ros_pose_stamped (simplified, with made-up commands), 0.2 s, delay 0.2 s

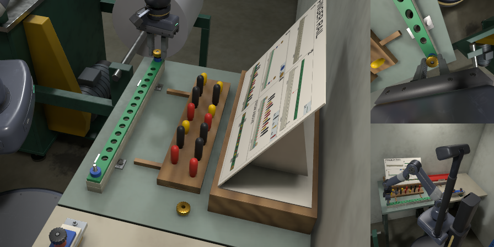R 509 238 68, 0 0 -100, -84 54 0, 28. Base. Camera 390 -804 745, 15 72 -67, 99 -16 4
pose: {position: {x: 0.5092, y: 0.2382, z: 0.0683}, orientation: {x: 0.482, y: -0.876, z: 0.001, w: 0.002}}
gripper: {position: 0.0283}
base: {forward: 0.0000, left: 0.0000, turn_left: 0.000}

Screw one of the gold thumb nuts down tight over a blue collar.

pose: {position: {x: 0.5095, y: 0.2381, z: 0.0685}, orientation: {x: 0.359, y: -0.933, z: 0.004, w: -0.002}}
gripper: {position: 0.0153}
base: {forward: -0.0001, left: 0.0000, turn_left: 0.000}
